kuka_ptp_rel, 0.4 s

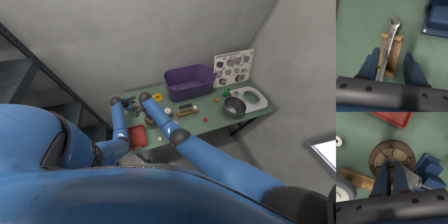R joints -49 43 48 0 -92 75, 467 232 113, -1 0 -100, 44 90 0, 12. L joints 31 15 78 25 -72 84, 577 414 59, 52 -16 -84, -77 -52 -37, 47. Torso joints 672. Base. Camera 96 15 853, 51 11 -85, 21 -98 0

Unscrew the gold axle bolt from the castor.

R: PTP_REL {A1 -0.16, A2 -0.13, A3 0.25, A4 -0.36, A5 0.12, A6 -39.42}
R: GRIP(0.1)
L: PTP_REL {A1 2.78, A2 -11.31, A3 8.27, A4 9.34, A5 15.61, A6 -10.00}
